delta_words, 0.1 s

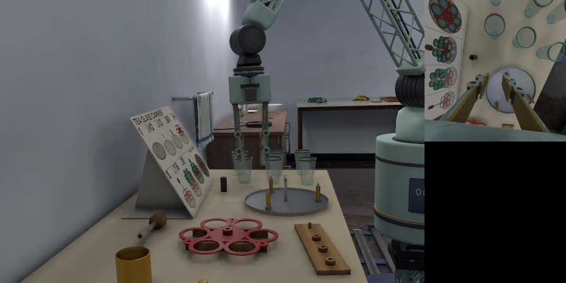R 111 240 1180, 2 100 -1, 100 -2 -4, 44. Camera 358, -1 16 99, 100 4 0

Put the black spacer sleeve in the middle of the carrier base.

R left 47 down 3 away 30 tipaway 1 tipleft 1
